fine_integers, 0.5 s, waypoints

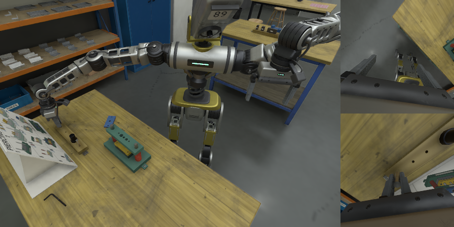R 320 -705 49, 0 1 -100, 83 56 0, 16. L 355 235 389, 0 0 -100, 0 -100 0, 110. Base. Camera 916 4 776, -73 -13 -67, -19 98 1
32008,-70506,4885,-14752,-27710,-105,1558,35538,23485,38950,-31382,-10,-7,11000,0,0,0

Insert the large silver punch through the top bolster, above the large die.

31982,-70438,7061,-26891,-16278,-23,0,35410,23766,38905,-31413,-11,-29,11000,-2,5,2
